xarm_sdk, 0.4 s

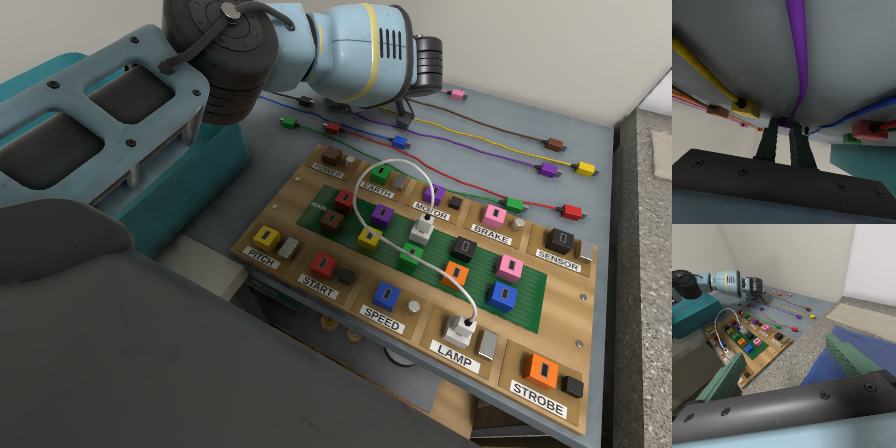R 413 -353 1101, 59 70 -40, 77 -64 1, 110. L 701 307 877, 17 80 -58, -98 21 0, 17. Base. Head 28 55. Camera 193 34 1252, 51 27 -82, 47 -88 0
right.set_servo_cartesian([413.1, -353.5, 1100.5, 178.9, -66.3, 51.3])
right.set_gripper_position(850)
left.set_servo_cartesian([700.8, 306.6, 876.8, -179.9, 54.7, -102.2])
left.set_gripper_position(130)
base.move(0.0, 0.0, 0.0)
head.move(28.0, 55.1)

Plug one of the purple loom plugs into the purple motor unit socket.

right.set_servo_cartesian([413.3, -353.2, 1100.5, 178.9, -66.3, 51.3])
left.set_servo_cartesian([689.4, 290.7, 910.4, -168.9, 51.6, -91.2])
left.set_gripper_position(0)
base.move(-0.1, -0.2, 0.0)
